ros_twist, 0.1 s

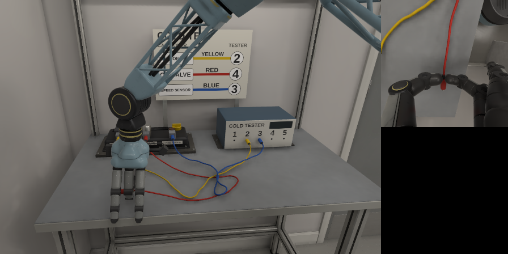R 760 204 37, 2 7 -100, -90 44 1, 4, tips 0 -16 157, 30 104 173, 0 11 159, -30 103 173. Camera 162 384 498, 77 -50 -39, -54 -84 1

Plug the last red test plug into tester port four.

twist: {linear: {x: 0.000, y: -0.030, z: 0.053}, angular: {x: 0.00, y: 0.00, z: 0.00}}
gripper: {position: 0.000}
thumb: {thumb_x: 0.000, thumb_y: 0.000, thumb_z: 0.000}
index: {index_x: 0.000, index_y: -0.049, index_z: 0.014}
middle: {middle_x: 0.000, middle_y: 0.000, middle_z: 0.000}
ring: {ring_x: 0.000, ring_y: -0.022, ring_z: 0.012}
